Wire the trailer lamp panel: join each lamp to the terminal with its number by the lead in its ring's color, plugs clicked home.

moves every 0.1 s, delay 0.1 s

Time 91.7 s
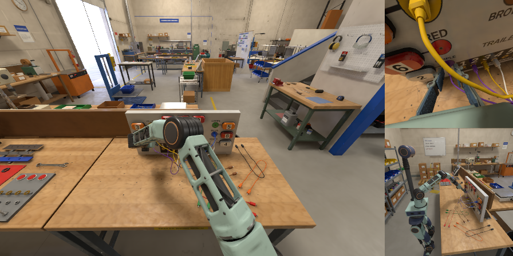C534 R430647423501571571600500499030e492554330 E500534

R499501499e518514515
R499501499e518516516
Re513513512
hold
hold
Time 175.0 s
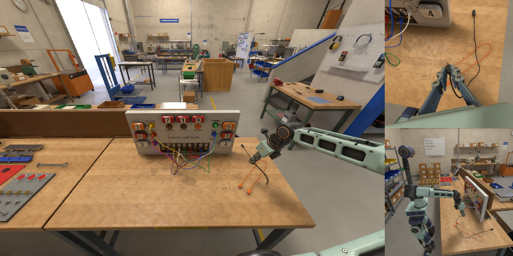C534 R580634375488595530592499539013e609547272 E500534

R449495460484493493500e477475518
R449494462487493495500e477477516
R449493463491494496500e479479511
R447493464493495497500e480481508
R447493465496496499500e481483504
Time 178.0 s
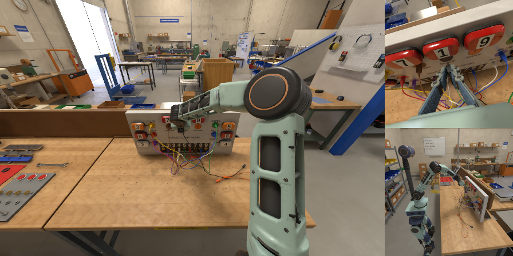C534 R483611418499572569600500501013e539522313 E500534

hold
hold
hold
hold
R499499503501500500500
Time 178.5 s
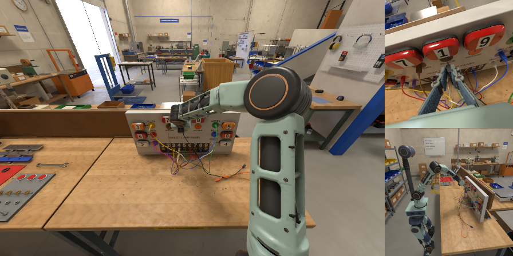C534 R483611418499572569600500501013e539522313 E500534

R499498506
R499499507501500500500
R499500507
R500500507501500500500
R500500507
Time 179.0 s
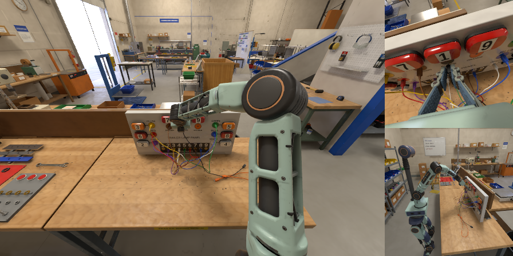C534 R482611421499571570600500501013e538523315 E500534

R500499508
R500499509
R500501510
R500501511
R500501513
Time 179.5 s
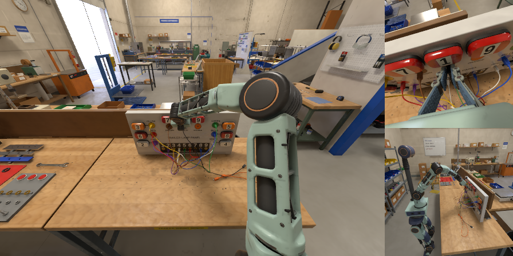C534 R482610424499571570600500501013e538524318 E500534

R500501514
hold
hold
hold
R500501509
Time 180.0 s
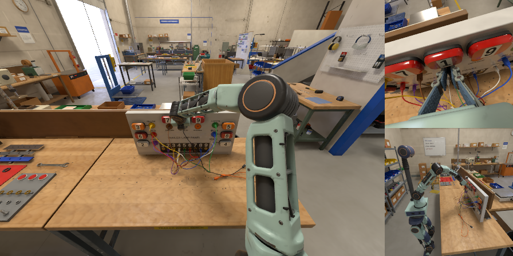C534 R482610426500572569600499501013e538526320 E500534

R500501505
R500501502
R500501500
hold
hold
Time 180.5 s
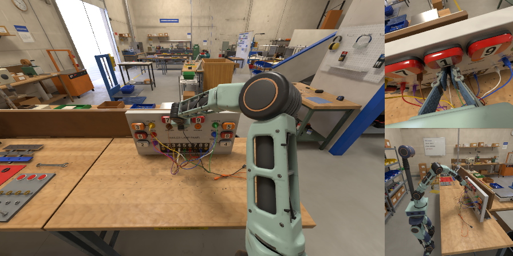C534 R482610424499571571600500501013e538524317 E500534

R500501500500500500521
hold
R500500500
hold
R500498498
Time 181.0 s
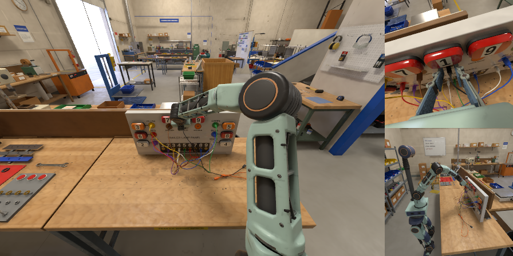C534 R482611424499571571600500501034e538524317 E500534

R502493487499499500500
R505488473497496500500e512485478
R512489458492490500500e524482468
R519496449487485499500e533484465
R523504445483481497500e543493472
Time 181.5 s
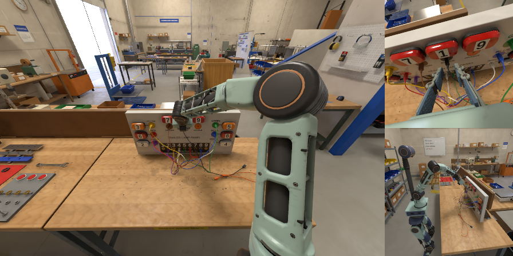C534 R485607413494575566600500509034e543518308 E500534

R524510445481478496500e551505484
R525511446481476494500e553513491
R526511446482476493500e548517495
R528514446483475492500e542518497
R530517449485473491500e538519497
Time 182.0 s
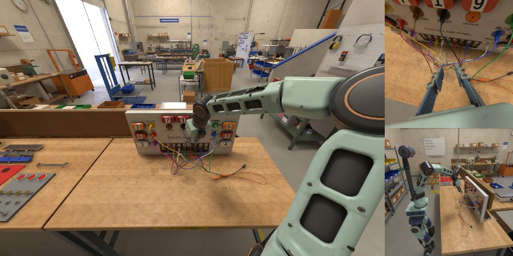C534 R500611380482593532586499552034e572522297 E500534

R532522454489471492500e537521496
R535527458492469494500e539525493
R538534466496467498500e546534491
R538540476500467503500e553545489
R536544489502468509500
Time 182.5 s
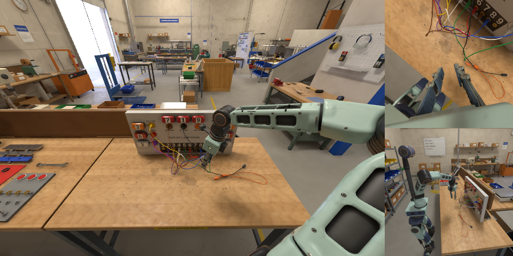C534 R518623360483598511550499587034e590532293 E500534

R534546499503469514500
R532547506502470518500
R531547510501471519500e532590502
R529547516499472519500e515587516
R526545523497475517500
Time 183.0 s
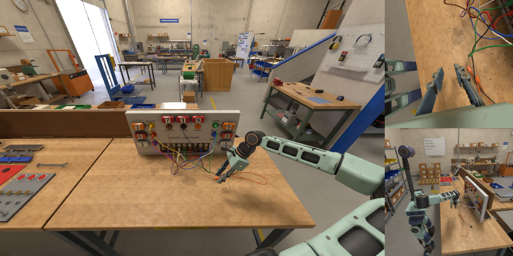C534 R536648360454589497494500600034e616574289 E500534

R518535534497482512500
R512526543499488507500
R505515540500494502500
R500506530
R499500517e491502513
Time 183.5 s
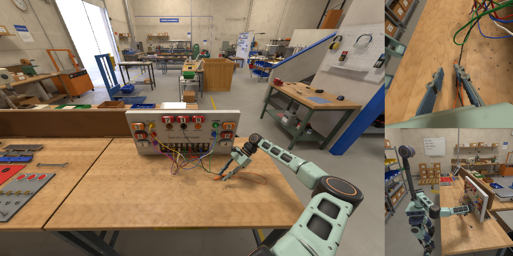C534 R546666378439576476464500593034e608599309 E500534

hold
hold
hold
hold
hold
